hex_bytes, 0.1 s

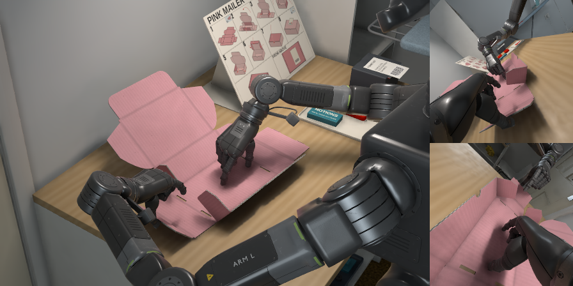R 57 1028 1276, -6 100 5, -66 0 -75, 56, tips 15 -2 125, 15 95 125, 6 43 74, -10 40 66, -21 39 59. L -98 973 1083, 24 92 29, -60 38 -70, 55, tips 16 0 125, 15 -96 125, 6 -44 75, -10 -40 66, -22 -39 59. Base. Camera 1044, 0 59 81, 100 0 0

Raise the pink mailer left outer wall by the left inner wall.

7FE7F47F68008008009448008008008008008008008008008008008008008008007EE8347CF8A07D37B263C7F48247FE800800800800800800800800800800800800800800800
